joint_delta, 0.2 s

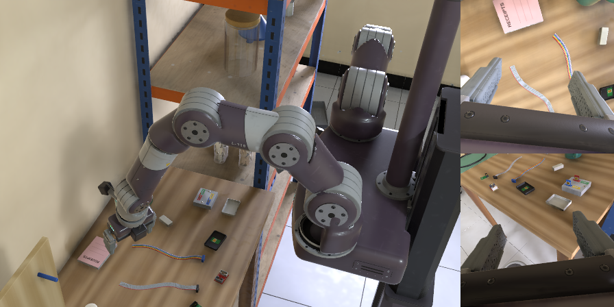R joints 89 79 22 120 -112 -45 139, 209 -195 897, 65 67 -36, 72 -69 1, 94. L joints 7 39 33 83 52 19 91, 521 185 937, 24 -23 -94, -56 -83 6, 94. Torso joints 816. Camera 19 1030 2032, 22 -73 -65, -95 -31 3

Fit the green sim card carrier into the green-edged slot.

R500496499507502501497500 L501498495505496502504500 T474
